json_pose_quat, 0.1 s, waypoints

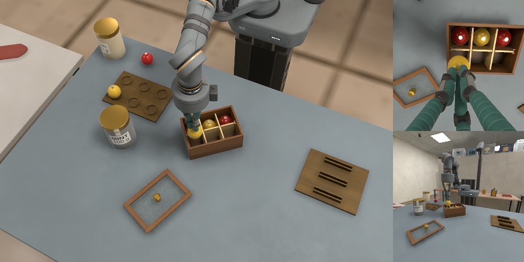R 631 15 154, 0 -1 -100, -100 7 0, 8. Base. Camera 1156 337 1142, -44 -27 -86, -44 90 -5
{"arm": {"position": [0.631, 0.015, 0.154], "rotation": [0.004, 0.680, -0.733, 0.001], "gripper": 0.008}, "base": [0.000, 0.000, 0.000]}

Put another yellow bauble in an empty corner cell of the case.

{"arm": {"position": [0.630, 0.018, 0.149], "rotation": [0.001, 0.681, -0.732, -0.002], "gripper": 0.006}}
